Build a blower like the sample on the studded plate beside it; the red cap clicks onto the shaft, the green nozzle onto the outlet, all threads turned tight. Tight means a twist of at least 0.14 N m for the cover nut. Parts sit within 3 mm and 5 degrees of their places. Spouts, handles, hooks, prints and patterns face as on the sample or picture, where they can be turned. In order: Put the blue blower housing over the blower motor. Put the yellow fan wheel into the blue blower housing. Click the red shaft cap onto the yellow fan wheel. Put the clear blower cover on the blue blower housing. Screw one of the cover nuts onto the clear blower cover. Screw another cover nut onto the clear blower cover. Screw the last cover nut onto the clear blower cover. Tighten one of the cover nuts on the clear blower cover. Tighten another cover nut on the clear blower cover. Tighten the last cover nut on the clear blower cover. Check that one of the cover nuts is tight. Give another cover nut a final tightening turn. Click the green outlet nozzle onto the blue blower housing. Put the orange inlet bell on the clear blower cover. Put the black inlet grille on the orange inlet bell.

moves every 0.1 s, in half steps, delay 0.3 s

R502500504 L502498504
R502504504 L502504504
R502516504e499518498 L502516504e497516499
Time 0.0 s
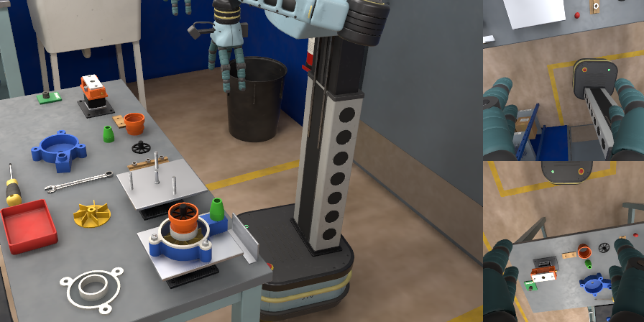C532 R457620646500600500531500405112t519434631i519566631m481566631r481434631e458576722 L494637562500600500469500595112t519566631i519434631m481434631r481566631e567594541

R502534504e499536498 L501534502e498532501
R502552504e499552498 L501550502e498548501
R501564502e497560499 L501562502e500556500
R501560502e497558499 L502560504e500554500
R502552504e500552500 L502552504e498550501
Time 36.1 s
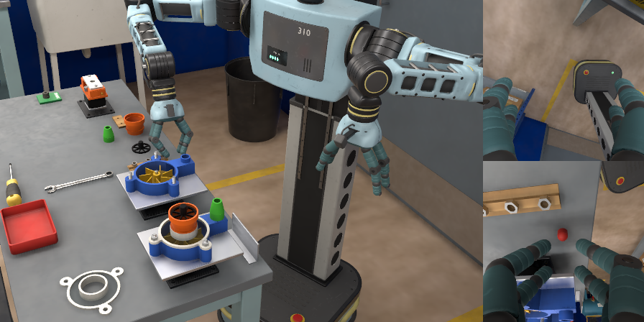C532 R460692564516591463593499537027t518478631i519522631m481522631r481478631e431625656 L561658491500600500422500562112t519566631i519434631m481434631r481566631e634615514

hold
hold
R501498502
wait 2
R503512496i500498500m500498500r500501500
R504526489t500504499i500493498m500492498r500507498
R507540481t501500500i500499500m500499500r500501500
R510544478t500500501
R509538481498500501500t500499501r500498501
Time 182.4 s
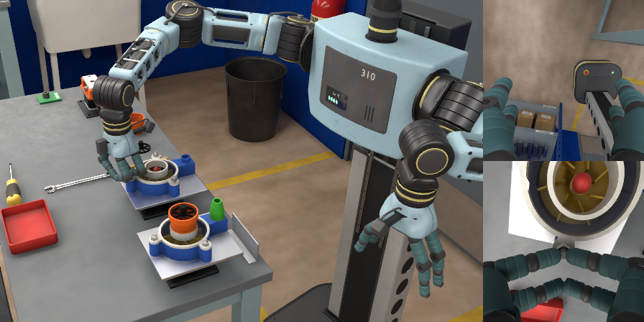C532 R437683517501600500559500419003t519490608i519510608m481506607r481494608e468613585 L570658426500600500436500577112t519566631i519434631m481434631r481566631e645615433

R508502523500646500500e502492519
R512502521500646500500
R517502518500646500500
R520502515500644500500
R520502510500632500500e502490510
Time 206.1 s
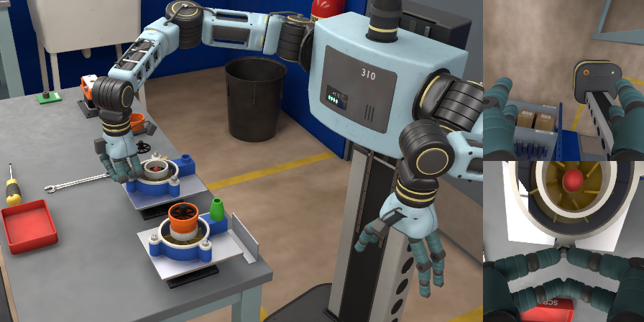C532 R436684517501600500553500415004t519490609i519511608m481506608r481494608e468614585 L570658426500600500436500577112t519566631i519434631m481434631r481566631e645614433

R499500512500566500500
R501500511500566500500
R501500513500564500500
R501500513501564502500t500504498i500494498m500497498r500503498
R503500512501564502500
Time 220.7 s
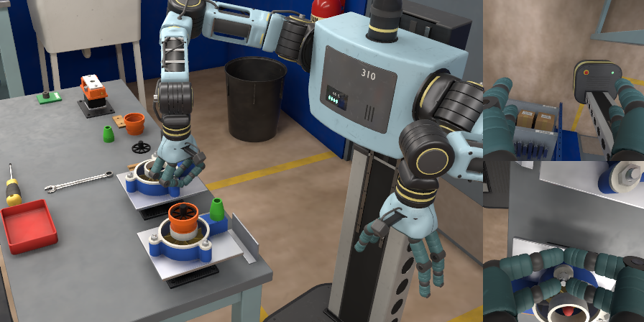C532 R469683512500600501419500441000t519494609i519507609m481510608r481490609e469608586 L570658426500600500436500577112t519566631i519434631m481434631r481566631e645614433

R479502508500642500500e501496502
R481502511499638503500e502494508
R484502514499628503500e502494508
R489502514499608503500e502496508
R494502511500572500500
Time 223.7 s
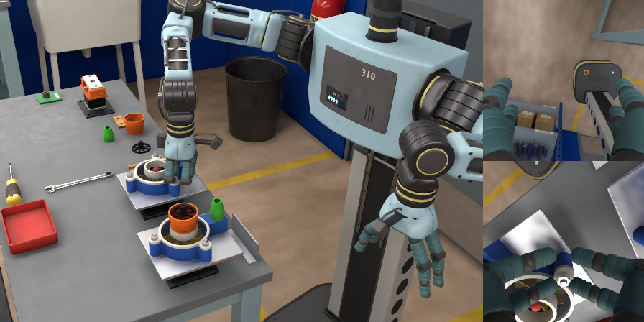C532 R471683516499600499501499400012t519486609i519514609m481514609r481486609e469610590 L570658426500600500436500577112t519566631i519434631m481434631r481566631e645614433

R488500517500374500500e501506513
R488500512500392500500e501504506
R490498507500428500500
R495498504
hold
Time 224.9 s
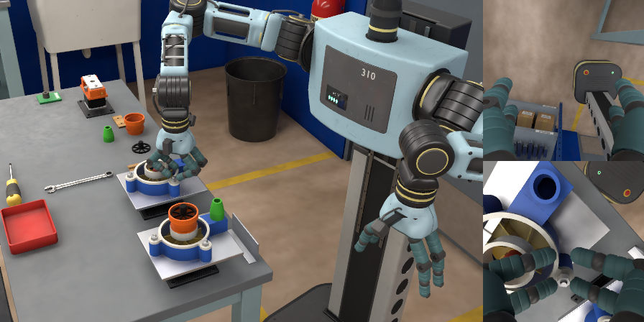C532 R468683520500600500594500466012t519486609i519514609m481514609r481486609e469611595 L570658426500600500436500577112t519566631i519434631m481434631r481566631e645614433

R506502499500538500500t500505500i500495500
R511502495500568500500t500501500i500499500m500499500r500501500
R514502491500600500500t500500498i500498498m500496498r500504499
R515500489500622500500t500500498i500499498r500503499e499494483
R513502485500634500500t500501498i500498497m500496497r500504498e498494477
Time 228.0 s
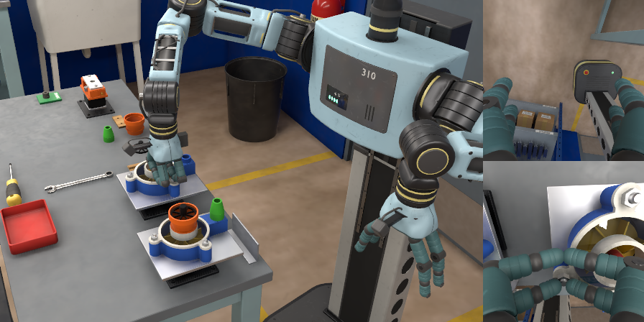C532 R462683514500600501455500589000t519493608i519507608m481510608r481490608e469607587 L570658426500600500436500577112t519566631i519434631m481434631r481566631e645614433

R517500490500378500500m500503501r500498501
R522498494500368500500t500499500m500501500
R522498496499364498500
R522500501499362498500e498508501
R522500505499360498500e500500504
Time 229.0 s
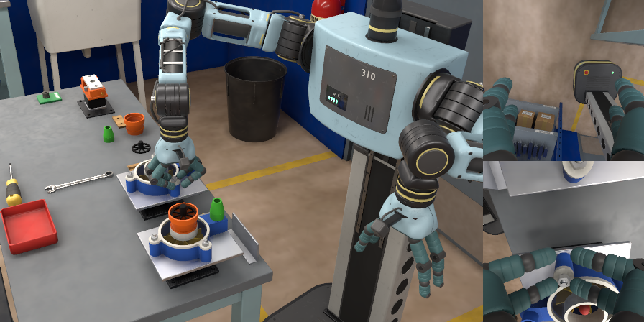C532 R468684512500600501411500455012t519486609i519514609m481514609r481486609e469608586 L570658426500600500436500577112t519566631i519434631m481434631r481566631e645615433

R507500523500360500500
R500500524500360500500
R498500523500360500500
R492500521500360500500e501506517
R490500520500364500500e502500519
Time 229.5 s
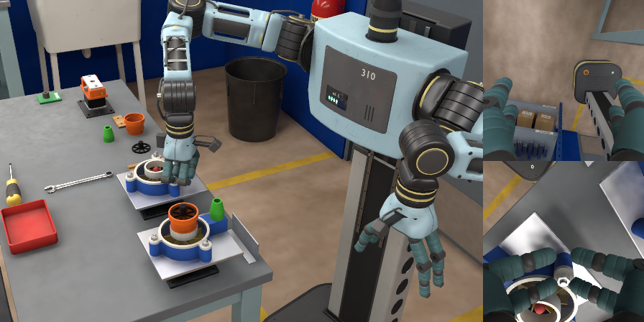C532 R471684516500600500491500400012t519486609i519514609m481514609r481486609e469610590 L570658426500600500436500577112t519566631i519434631m481434631r481566631e645615433

R488498517500374500500
R488498512500392500500
R491498509500428500500
R495500504
hold
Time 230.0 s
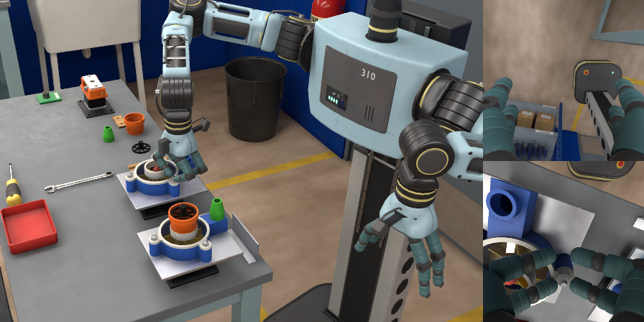C532 R469684520500600500579500438012t519486609i519514609m481514609r481486609e469611595 L570658426500600500436500577112t519566631i519434631m481434631r481566631e645615433

hold
hold
hold
Rt500505500i500495500m500495500r500505500
hold
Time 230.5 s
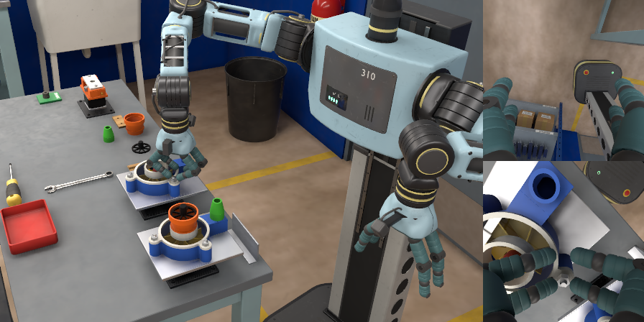C532 R468684520500600500594500466012t519486609i519514609m481514609r481486609e469612595 L570658426500600500436500577112t519566631i519434631m481434631r481566631e645615433

R501500502500504500500t500505500i500495500m500495500r500505500
R503500501500512500500t500505500i500495500m500501500r500499500
R506502499500538500500t500505500i500495500
R512502497500568500500t500500499i500499500m500499500r500502499
R514502491500600500500t500500498i500498497m500496498r500505497e499494487
R515500489500622500500t500500499i500499498m500496499r500504498e499490478
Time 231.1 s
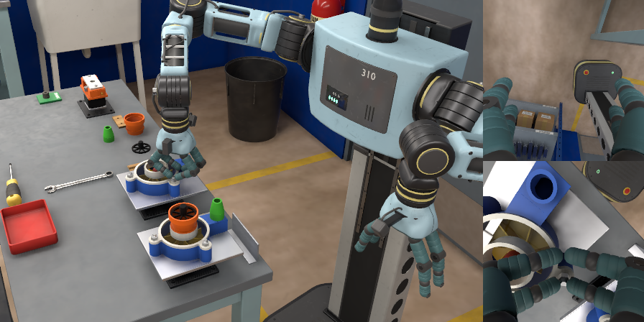C532 R468683520500600500592500462000t519493609i519508609m481511609r481488610e469612595 L570658426500600500436500577112t519566631i519434631m481434631r481566631e645614433

R513502485500634500500t500502499i500498498m500496498r500505498e499488478
R509502482500640500500t500501500i500500499m500498499r500503499
R506502480500642500500
R501502479500642500500
R497502479499642498500e499494474
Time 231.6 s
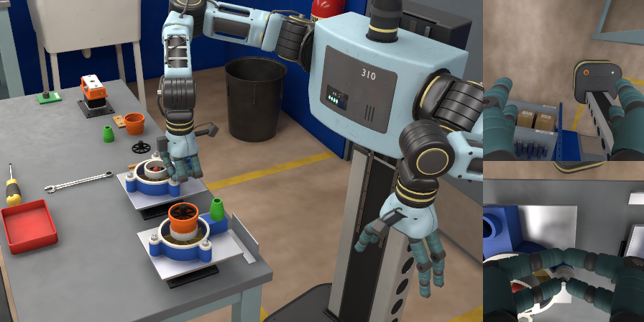C532 R470683518499600500539500408000t519493608i519507608m481510608r481490608e469610593 L570658426500600500436500577112t519566631i519434631m481434631r481566631e645614433

R493502481499642498500t500502499i500496498m500495498r500505498e500492476
R488502484499640498500t500503497i500494496m500493496r500507495e500494476
R485502487500640500500t500502498i500496497m500494497r500506497e500498480
R482502491500642500500t500499500i500501500m500498499r500502499e500496487
R480502494498642501500i500501500e500498491
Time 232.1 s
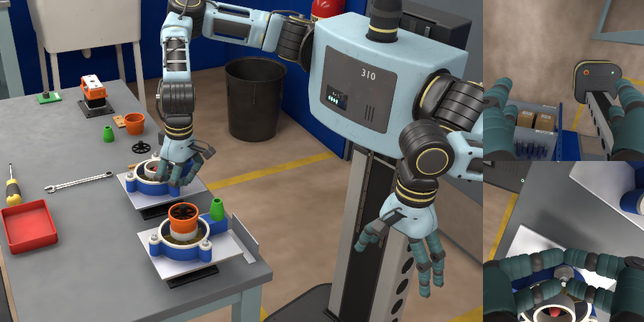C532 R470683513500600500441500419000t519494608i519507608m481510608r481490608e469609588 L570658426500600500436500577112t519566631i519434631m481434631r481566631e645614433

R479502499498642501500e500498496
R479502503498642501500t500501499i500498499m500497498r500503498e501494497
R479502508500642500500t500503498i500495497m500494496r500506496
R481502511500638500500t500504497i500494496m500492495r500507495
R484502514501628502500t500502499i500496498m500494497r500506497
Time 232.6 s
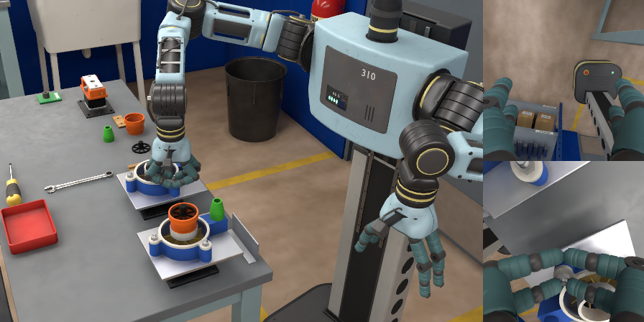C532 R466683511500600500400500509000t519493608i519507608m481510608r481490608e469608585 L570658426500600500436500577112t519566631i519434631m481434631r481566631e645615433

R489502514501610502500t500499501i500501501m500498500r500502500
R494502511501574502500e502494504
Rr500502499
hold
R499502503t500502499i500497498m500495498r500504498
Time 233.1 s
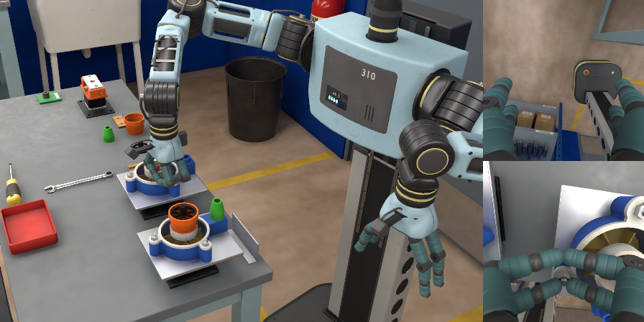C532 R462683514500600500447500585000t519493608i519507608m481510608r481491608e469608587 L570658426500600500436500577112t519566631i519434631m481434631r481566631e645614433

Rt500504497i500494495m500492495r500507495
hold
R501502502498496501500t500502498i500496497m500493496r500506496
R502502499498486501500t500498500i500501500m500498498r500502498
R503502496500466500500t500493501i500507502m500503500r500497500
R506502493500440500500t500492502i500509502m500504501r500495501
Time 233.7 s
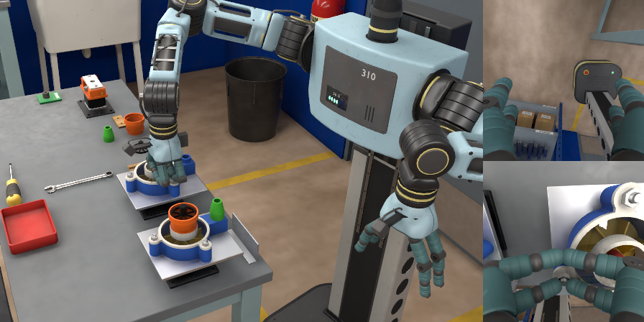C532 R462683514500600501456499590000t519494607i519506607m481510608r481491608e469607587 L570658426500600500436500577112t519566631i519434631m481434631r481566631e645615433

R509500491500412500500i500507502m500505502
R515500491500388500500r500496501e499504487
R519498493499372498500r500498500e499502494
R522498494499364498500e499502494
R522500499499362498500m500500499e499504498
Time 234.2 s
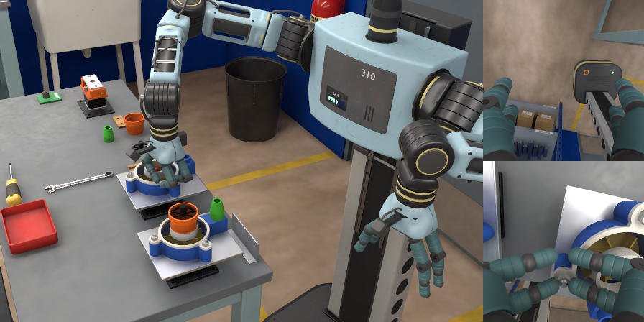C532 R463684513500600501431500573011t519486609i519513609m481513609r481487609e469608586 L569658426500600500436500577112t519566631i519434631m481434631r481566631e645615433

R523500502498360501500m500499500r500501500e499506503
R521500508498360501500e499506507
R521498512500360500500e499508512
R518498516500362500500e500504513
R516500519499362498500e500508513
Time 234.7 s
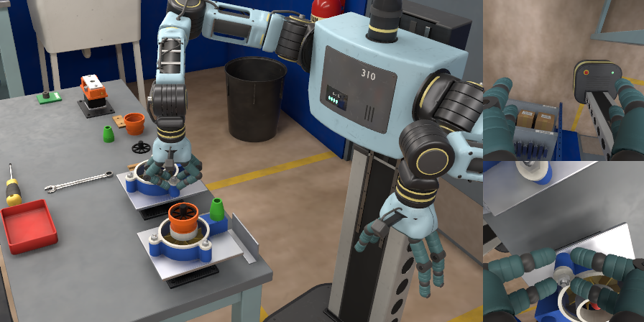C532 R467684511500600501401500484013t519485609i519514609m481515609r481485609e469608585 L570658426500600500436500577112t519566631i519434631m481434631r481566631e645615433

R510500522499362498500e500506520
R507500523500360500500e500506520
R502500523500360500500e501504522
R499500522500360500500
R495500522500360500500
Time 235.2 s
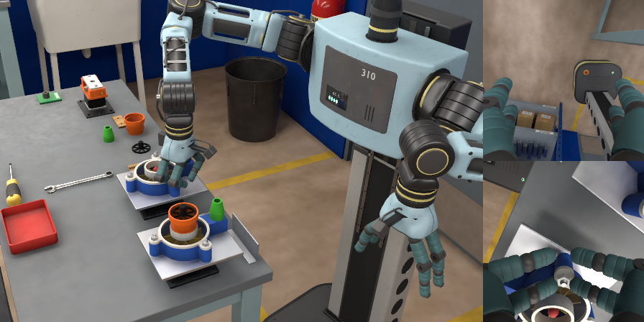C532 R470684514500600500461500408013t519485609i519514609m481514609r481486609e469609589 L570658426500600500436500577112t519566631i519434631m481434631r481566631e645614433

R490498522500360500500
R489498518501368502500e501504513
R487500515501382502500e502498508
R489500510501410502500
R494500505500446500500
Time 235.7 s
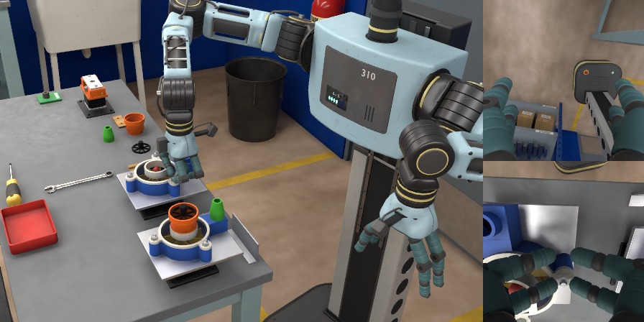C532 R470684519500600499559499419013t519485609i519514609m481514609r481486609e469611594 L570658426500600500436500577112t519566631i519434631m481434631r481566631e645615433

hold
hold
hold
hold
R501498502500502500500t500505500i500495500m500495500r500505500
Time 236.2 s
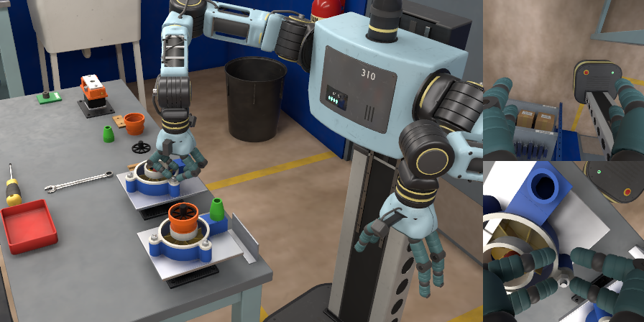C532 R468684520500600500594500466013t519485609i519514609m481514609r481486609e469611595 L570658426500600500436500577112t519566631i519434631m481434631r481566631e645615433

hold
R503500501500504500500t500505500i500495500m500495500r500505500
R503500501500512500500t500505500i500495500m500500499r500499500
R506502499500538500500t500505500i500495500m500501499
R510502498500568500500t500500499i500499500m500498499r500501500
R514502493500600500500t500500498i500498498m500495498r500504498
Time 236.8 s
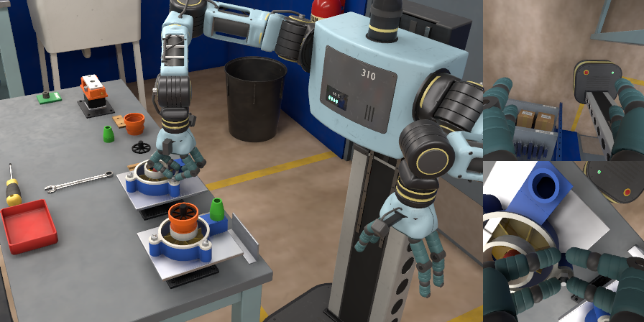C532 R468683520500600499594500465003t519491609i519509609m481511610r481489609e469611595 L570658426500600500436500577112t519566631i519434631m481434631r481566631e645614433

R515502489500622500500i500499498m500496499r500504499e498496481
R513502485502636499500t500502498i500498497m500495497r500505498e498490477
R509502482502640499500i500497498m500495497r500505498e498490472
R506502480500642500500t500501500i500499499m500496498r500503499e498494472
R501502479500642500500m500497499r500502499e498496472
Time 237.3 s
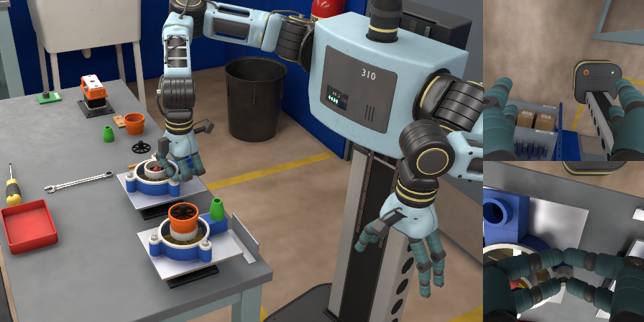C532 R470683519499600500557500418000t519493608i519507608m481510609r481490608e469611594 L570658426500600500436500577112t519566631i519434631m481434631r481566631e645614433

R495502480497642499500e499496474
R492502482497642499500e500494480
R488502484500642500500
R485502487500640500500
R482502491500640500500
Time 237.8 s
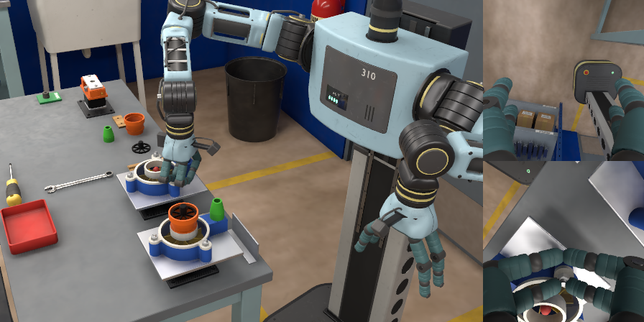C532 R470683514500600500459500409000t519493608i519507608m481509609r481490608e469609589 L570658426500600500436500577112t519566631i519434631m481434631r481566631e645614433

R480502496498642501500e500496491
R480502500498642501500e501494493
R479502503498642501500e502490499
R480502509500642500500
R482502513500640500500
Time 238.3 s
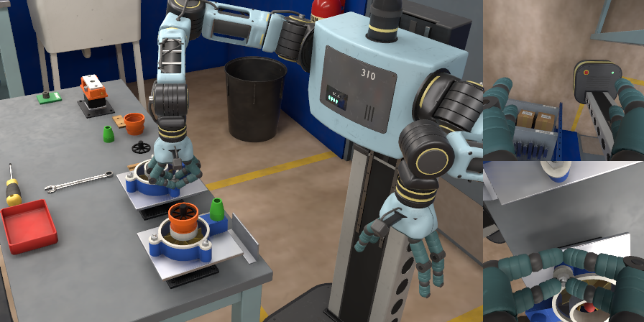C532 R467684511500600501401500488000t519493608i519507608m481509609r481490608e469609585 L570658426500600500436500577112t519566631i519434631m481434631r481566631e645614433

R485502516500628500500
R489502514501610502500e502494508
R494502511501574502500
hold
hold
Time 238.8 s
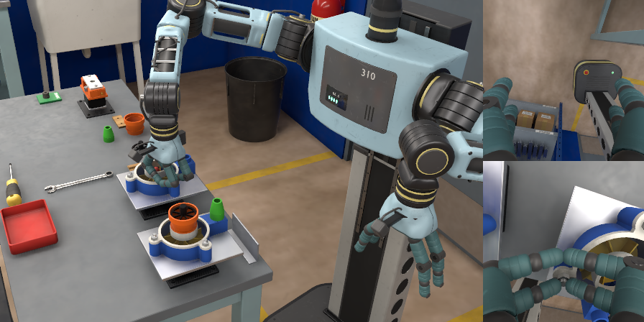C532 R463684513501600500436500577000t519493608i519507608m481510609r481490608e469608586 L570658426500600500436500577112t519566631i519434631m481434631r481566631e645614433

hold
hold
hold
R502502499498492501500t500499500i500501500m500498499
R504502498498478501500t500497501i500503501m500501500r500499500
R506502495498452501500t500494501i500506501m500504500r500497501
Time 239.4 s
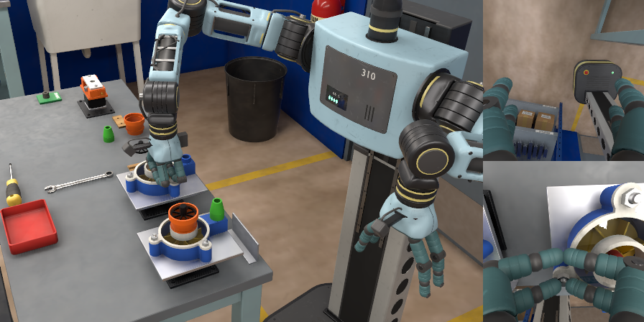C532 R462684514500600501456499590000t519493608i519507608m481510609r481490608e469607587 L570658426500600500436500577112t519566631i519434631m481434631r481566631e645614433

R507502492500426500500t500494501i500507501m500504501r500496501
R511502490500398500500m500505501r500496501e499504487
R515500491500378500500t500498500e499502489
R521498492500368500500i500501500r500499500e499502489
R522498496500364500500m500500501e499504498
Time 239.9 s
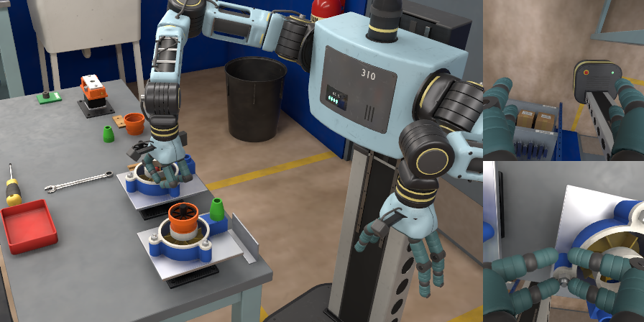C532 R463684513500600500431500573010t519487609i519513609m481513609r481487609e469608586 L570658426500600500436500577112t519566631i519434631m481434631r481566631e645614433

R523498502499362498500m500499500e499506503
R522500505499360498500e499506503
R520500510499360498500e499508507
R519500513500360500500e499506512
R517498517500360500500e500506513
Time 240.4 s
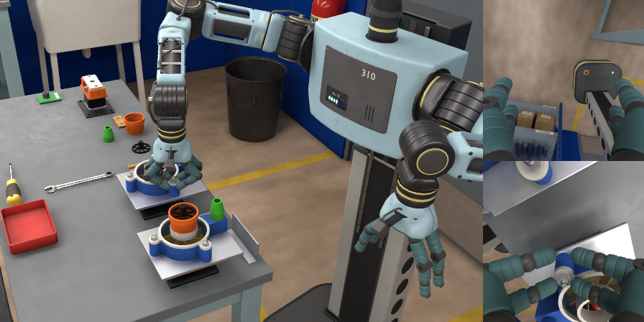C532 R467684512500600501401500485013t519486609i519514609m481515609r481486609e469608585 L570658426500600500436500577112t519566631i519434631m481434631r481566631e645615433

R514500520500360500500e500502520
R508500523500362500500
R505500524500362500500
R502500523500362500500
R498498523502360499500e501504522
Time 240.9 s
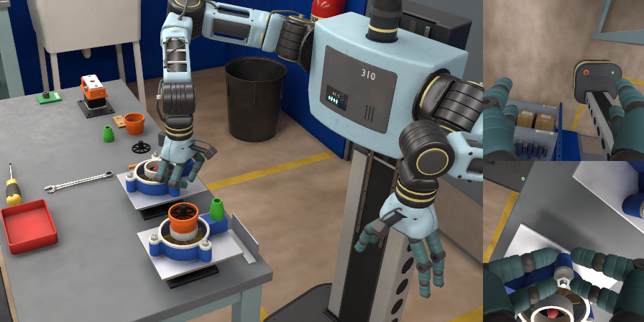C532 R470684514499600500462500408013t519486609i519514609m481514609r481486609e469609588 L570658426500600500436500577112t519566631i519434631m481434631r481566631e645614433

R492498521502360499500e501502517
R489498518500362500500e502500514
R487500515500374500500
R488500512500392500500
R491500509500428500500
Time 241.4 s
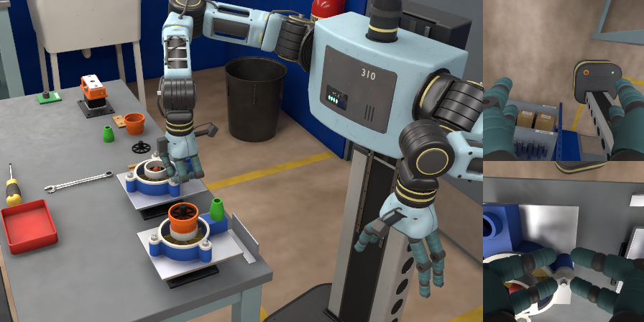C532 R470684519500600500558500419013t519486609i519514609m481514609r481486609e469611593 L570658426500600500436500577112t519566631i519434631m481434631r481566631e645614433

hold
hold
hold
hold
hold
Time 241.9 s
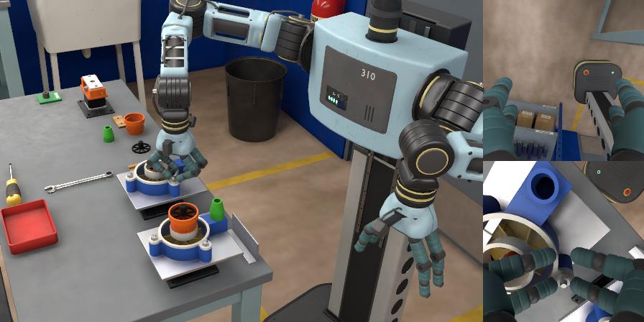C532 R468684520500600500594500466013t519486609i519514609m481514609r481486609e469612595 L570658426500600500436500577112t519566631i519434631m481434631r481566631e645615433

Rt500505500i500495500m500495500r500505500
R501500502500502500500
R503500501500504500500t500505500i500495500m500495500r500505500
R503500501500512500500t500505500i500495500m500501500r500499500
R506500499500538500500t500505500i500495500m500501499
R512502497500568500500t500501500i500499500m500498499r500501499
R514500491500600500500t500500499i500498498m500495498r500505498e499494487
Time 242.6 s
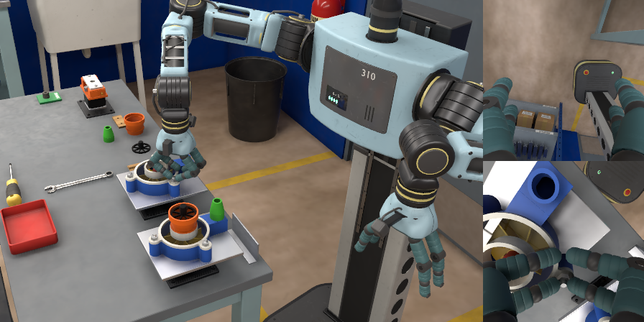C532 R468684520500600500594500465002t519491609i519510609m481512610r481489610e469612595 L570658426500600500436500577112t519566631i519434631m481434631r481566631e645615433

R515500489500622500500t500500498i500499498r500504498e499490483
R513500485500634500500t500501498i500497497m500495497r500505497e498492477
R509502482500640500500t500502498e498494477
R506502480500640500500t500501499i500499499m500498499r500502499e498494472
R501502479499640498500t500501500e499492474
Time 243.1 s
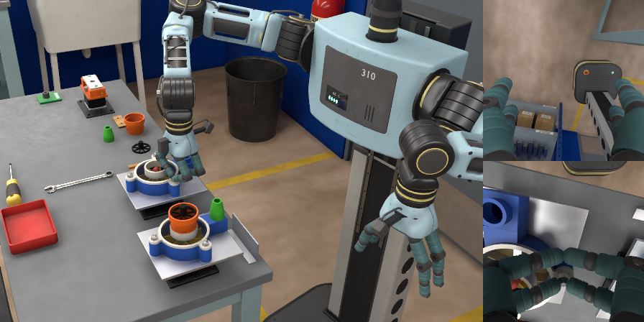C532 R470684519500600500556500417000t519493608i519507608m481510609r481490608e469611594 L570658426500600500436500577112t519566631i519434631m481434631r481566631e645614433

R495502480499642498500
R492502482500642500500
R488502484500642500500
R485502487500640500500e500498480
R482502491498640501500e500494487
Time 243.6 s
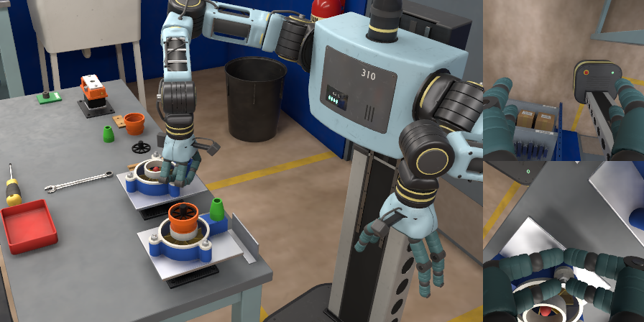C532 R470684514500600500459500409000t519494608i519507608m481510608r481490608e469609589 L570658426500600500436500577112t519566631i519434631m481434631r481566631e645614433

R480502494498642501500e501492488
R478502499498642501500e501494497
R478502504500642500500e501496502
R480502509500642500500e501496502
R482502513500638500500
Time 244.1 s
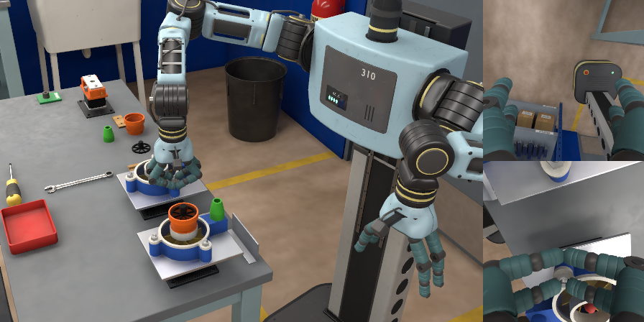C532 R467684511500600501401500489000t519494608i519507608m481510608r481490608e469609585 L570658426500600500436500577112t519566631i519434631m481434631r481566631e645614433

R485502516501628502500r500502500
R489502514499610503500
R494502511499572503500
R497502508500538500500
R500502504500514500500
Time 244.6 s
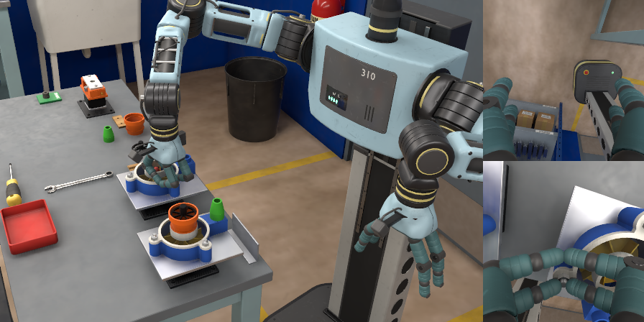C532 R463684513501600501436500577000t519494608i519507608m481510608r481490608e469608586 L570658426500600500436500577112t519566631i519434631m481434631r481566631e645615433

hold
R501502502
hold
R501502502500494500500t500499500
R502502499500486500500t500497500i500503500m500501500r500499500
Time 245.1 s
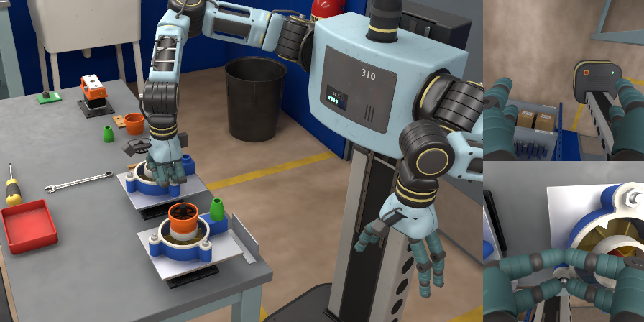C532 R462684514500600500456500590000t519494608i519507608m481510608r481490608e469608587 L570658426500600500436500577112t519566631i519434631m481434631r481566631e645614433

R504502498500466500500t500494501i500506501m500503501r500496501e500496491
R506502495498440501500t500493501i500507501m500504501r500495501
R509500491498410501500m500504501
R515500491498386501500m500503501
R518498492500372500500e499504489
R522498494500364500500e499502489
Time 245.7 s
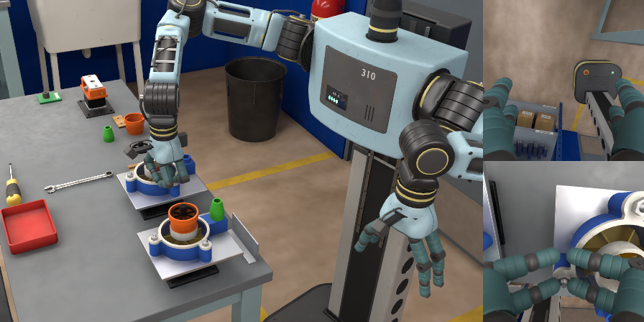C532 R462684513500600500442500581008t519488609i519512609m481512608r481488609e469608586 L570658426500600500436500577112t519566631i519434631m481434631r481566631e645614433

R522498499500362500500m500499500e499504494
R523500502500362500500e499504503
R521500508499362498500e499506507
R521500512499360498500e500504509
R518500516499360498500e500506513
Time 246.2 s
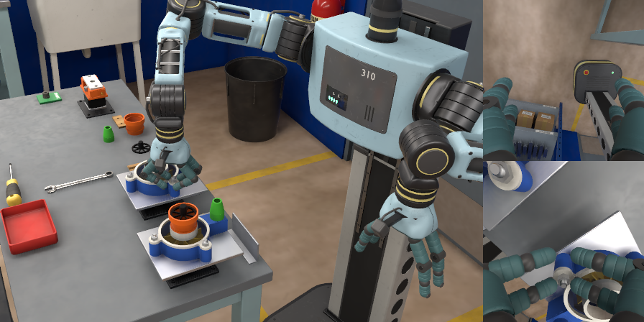C532 R466684511500600501400500504013t519485610i519514609m481515609r481485609e469608585 L570658426500600500436500577112t519566631i519434631m481434631r481566631e645614433

R516500519500360500500m500501500e500508513
R512498521500362500500e500504520
R507498523500362500500e500506520
R502498523500360500500e501504522
R498500525500360500500e501508522
